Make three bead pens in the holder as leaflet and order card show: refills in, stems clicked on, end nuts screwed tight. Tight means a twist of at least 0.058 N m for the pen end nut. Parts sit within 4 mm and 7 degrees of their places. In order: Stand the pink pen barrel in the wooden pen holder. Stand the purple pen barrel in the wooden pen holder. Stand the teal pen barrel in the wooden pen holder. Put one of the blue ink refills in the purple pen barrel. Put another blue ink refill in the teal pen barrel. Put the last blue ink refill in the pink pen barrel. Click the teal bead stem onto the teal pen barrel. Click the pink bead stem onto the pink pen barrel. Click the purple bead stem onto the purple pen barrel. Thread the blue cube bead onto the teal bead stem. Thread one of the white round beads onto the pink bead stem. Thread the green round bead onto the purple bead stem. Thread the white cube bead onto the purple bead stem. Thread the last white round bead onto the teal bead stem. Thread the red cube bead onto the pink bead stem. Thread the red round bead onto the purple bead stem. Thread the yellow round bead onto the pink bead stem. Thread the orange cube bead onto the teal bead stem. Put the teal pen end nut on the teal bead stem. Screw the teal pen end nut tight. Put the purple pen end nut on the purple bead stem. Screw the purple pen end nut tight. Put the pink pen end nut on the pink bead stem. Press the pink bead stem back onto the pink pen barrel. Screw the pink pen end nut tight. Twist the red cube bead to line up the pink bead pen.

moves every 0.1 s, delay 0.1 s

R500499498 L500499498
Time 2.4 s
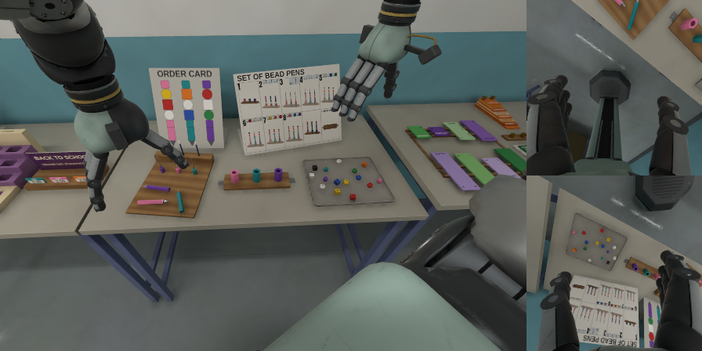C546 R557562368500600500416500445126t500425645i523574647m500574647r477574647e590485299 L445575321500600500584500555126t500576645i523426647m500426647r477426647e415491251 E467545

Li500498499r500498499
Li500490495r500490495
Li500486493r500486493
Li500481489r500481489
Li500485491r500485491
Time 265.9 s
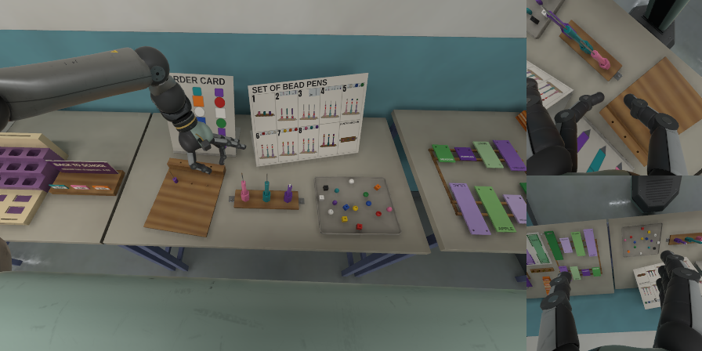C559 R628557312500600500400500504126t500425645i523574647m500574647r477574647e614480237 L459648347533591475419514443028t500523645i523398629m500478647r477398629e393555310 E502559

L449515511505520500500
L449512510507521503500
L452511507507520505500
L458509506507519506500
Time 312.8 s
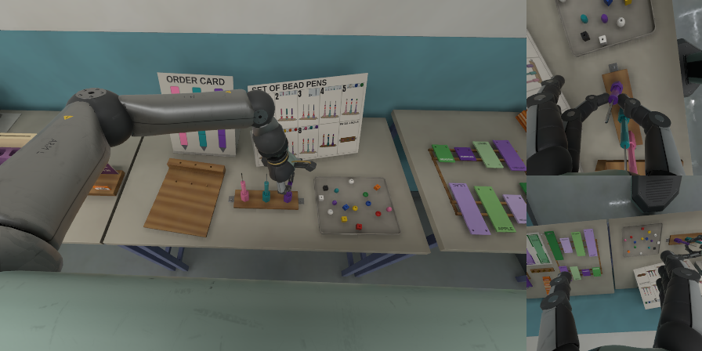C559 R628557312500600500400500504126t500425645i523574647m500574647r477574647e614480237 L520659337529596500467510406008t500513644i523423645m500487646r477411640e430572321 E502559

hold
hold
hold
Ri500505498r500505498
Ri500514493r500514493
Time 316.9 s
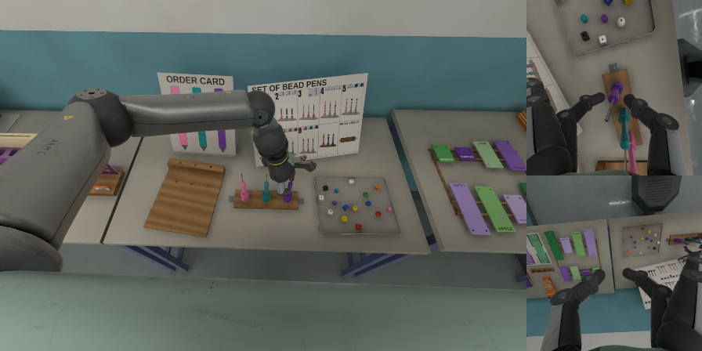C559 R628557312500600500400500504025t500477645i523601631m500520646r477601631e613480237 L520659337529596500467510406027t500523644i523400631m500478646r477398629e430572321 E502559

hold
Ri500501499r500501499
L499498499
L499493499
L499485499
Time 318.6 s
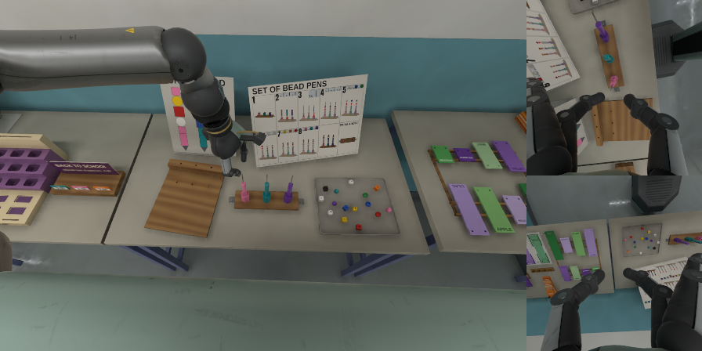C559 R628557312500600500400500504026t500477645i523602630m500521646r477602630e614481237 L481628335520598500468507405027t500523644i523400631m500478646r477398629e399541314 E502559

L442482499499500505500e469475473
L441483498499500505500e472475471
L444483498500500505500e475478471
L443483497500500505500e478479470
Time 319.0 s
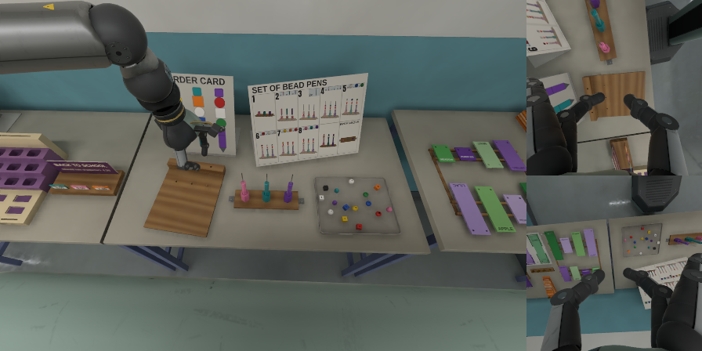C559 R628557312500600500400500504026t500477645i523602630m500521646r477602630e614480237 L456620335513599499468503405027t500523644i523400631m500478646r477398629e384530301 E502559

L444484497500500505500e479484470
L446485497501500505500e481492472
L450486498501501505500e483494474
L455487498500501504500e487495478
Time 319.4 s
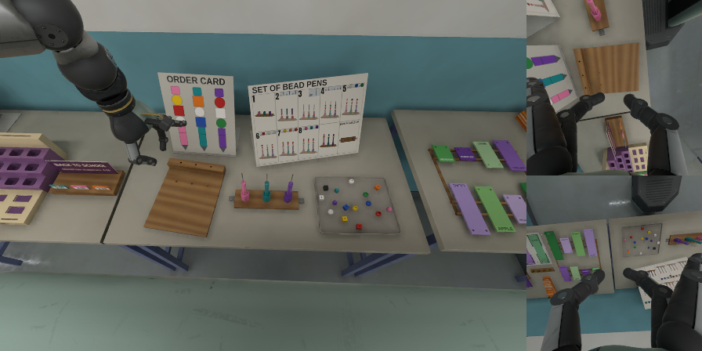C559 R628557312500600500400500504026t500477645i523602630m500521646r477602630e614480237 L431613334506600500468502405027t500523644i523400631m500478646r477398629e373524287 E502559

L462489497500500503500e490499482
L468491497500500503500e491503486
L475493498e494502490
L482494499500500502500
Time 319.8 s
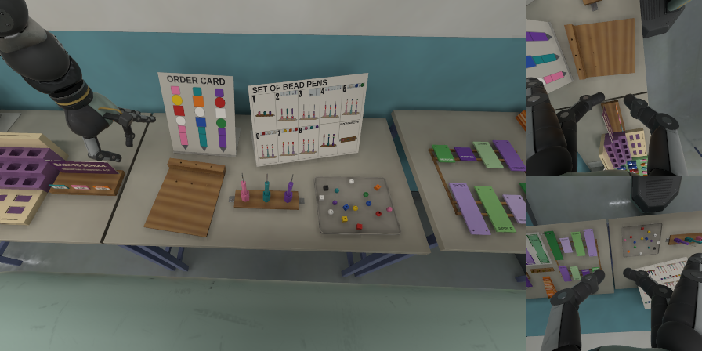C559 R628557312500600500400500504026t500477645i523602630m500521646r477602630e614480238 L414609333502600500467501406027t500523644i523400631m500478646r477398629e368524277 E502559

L490496498
hold
hold
hold
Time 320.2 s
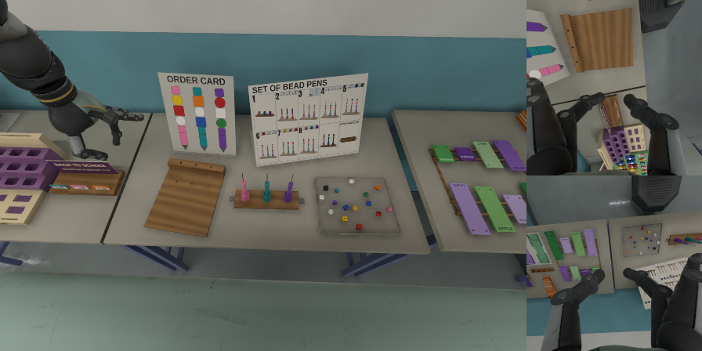C559 R628557312500600500400500504026t500477645i523602630m500521646r477602630e614480238 L409607333500600500467500406027t500523644i523400631m500478646r477398629e366524275 E502559

hold
L500500499
R500498497 L501500499
hold
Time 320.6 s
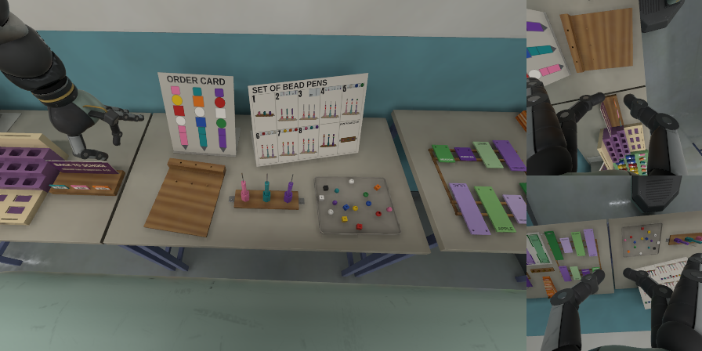C559 R628557312500600500400500504026t500477645i523602630m500521646r477602630e614480238 L409607333500600500467500406027t500523644i523400631m500478646r477398629e366524275 E502559

hold
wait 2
R501500498500501500500
R503501496501503501500
R505502493502505502500
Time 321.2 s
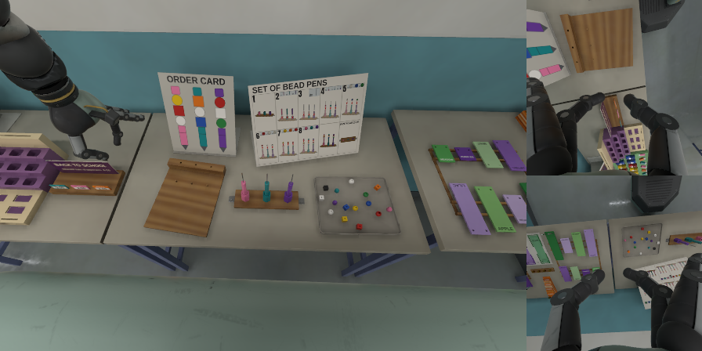C559 R628556312500600500400500504026t500477645i523602630m500521646r477602630e614480237 L409607333500600500467500406027t500523644i523400631m500478646r477398629e367524275 E502559

R507504491502506503500
R508506489502507504500
R509507488503509505500
R509510487503511507500
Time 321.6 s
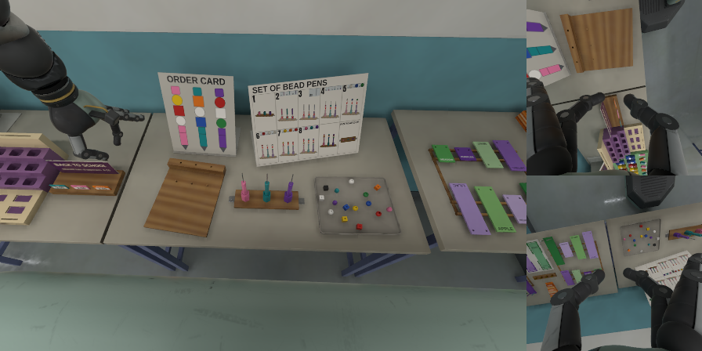C559 R630558310496600503401496511026t500477645i523602630m500521646r477602630e618484233 L409607333500600500467500406027t500523644i523400631m500478646r477398629e367524275 E502559

R509513487502512508500
R507516487502512508500
R505518488502513509500
R503521490502513510500
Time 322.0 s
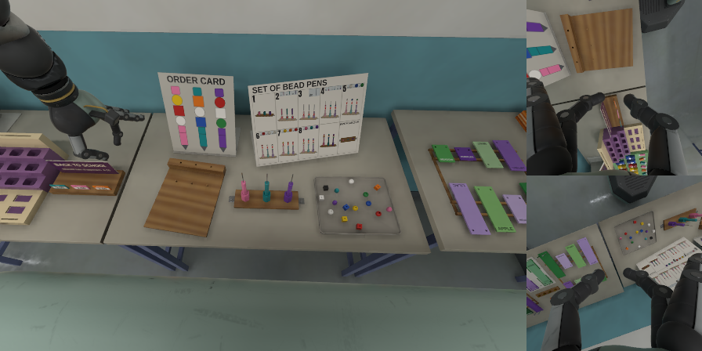C559 R634564304485598509406483530026t500477645i523602630m500521646r477602630e626493225 L409607333500600500467500406027t500523644i523400631m500478646r477398629e366524275 E502559

R500526493501513511500
R496530495500513512500
R492534499499513513500e520539495
R488539503498512513500e520543500
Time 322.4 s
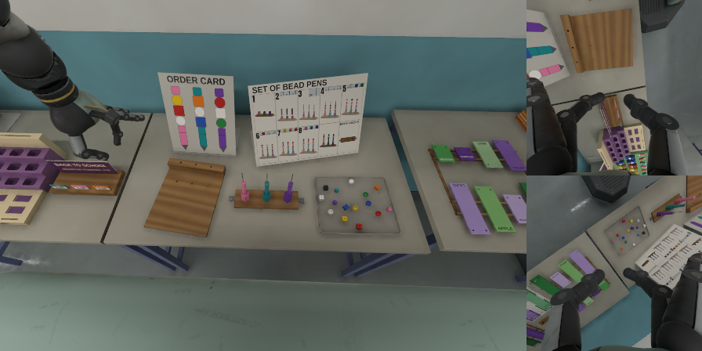C559 R633575302471594515418467547026t500477645i523602630m500521646r477602630e634506219 L409607333500600500467500406027t500523644i523400631m500478646r477398629e366524275 E502559

R484544506496511512500e519546505
R479547510495511511500e516544511
R474550514494510510500e514544516
R469550516493508509500e512542521
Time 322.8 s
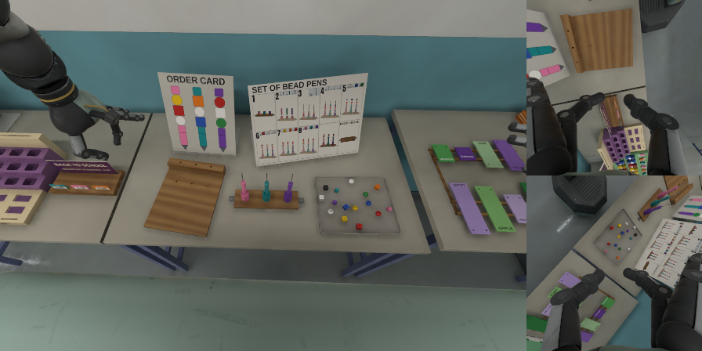C559 R626594306456588516435457562026t500477645i523602630m500521646r477602630e642526220 L409607333500600500467500406027t500523644i523400631m500478646r477398629e366524275 E502559

R464548517492506507500e509538527
R461545517492505505500e506535530
R457543517492505504500e503531533
R457537518492504502500
